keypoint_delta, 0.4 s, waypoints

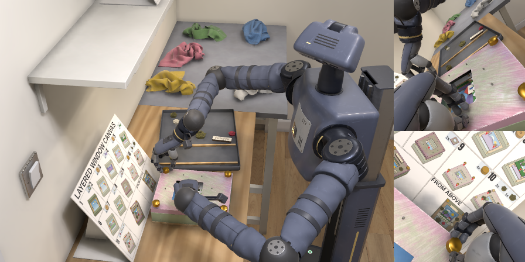R -131 1080 1275, 0 100 -1, -100 0 2, 17, tips 12 29 124, 24 62 126, 6 62 125, -10 43 56, -22 42 51. L -34 1079 1097, -2 96 27, 2 27 -96, 3, tips 15 -39 124, 23 -57 126, 6 -56 126, -10 -40 67, -22 -39 60. Base. Camera 1165, -1 59 81, 100 2 0

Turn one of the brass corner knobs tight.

R498502497485500497517500510t507511497i499494498m500497498r500500500l500500500 L500515500504505477503495518t499521504i500500500m500499500r500500500l500500500 B500500500
